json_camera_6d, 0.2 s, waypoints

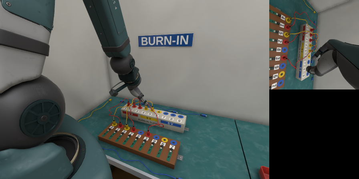R 42 56 594, 57 76 31, -22 -22 95, 14, tips 15 26 124, 15 67 125, 6 43 74. Base. Camera 508, -6 -92 -39
{"arm": {"position": [0.042, 0.056, 0.594], "rotation": [-0.790, 0.612, -0.042, -0.224, -0.224, 0.949], "gripper": 0.014, "thumb": [0.015, 0.026, 0.124], "index": [0.015, 0.067, 0.125], "middle": [0.006, 0.043, 0.074]}, "base": [0.000, 0.000, 0.000]}

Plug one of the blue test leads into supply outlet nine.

{"arm": {"position": [0.064, 0.044, 0.599], "rotation": [-0.762, 0.646, 0.049, -0.194, -0.300, 0.934], "gripper": 0.013, "thumb": [0.015, 0.026, 0.124], "index": [0.015, 0.067, 0.125], "middle": [0.006, 0.043, 0.074]}, "base": [0.000, 0.000, 0.000]}
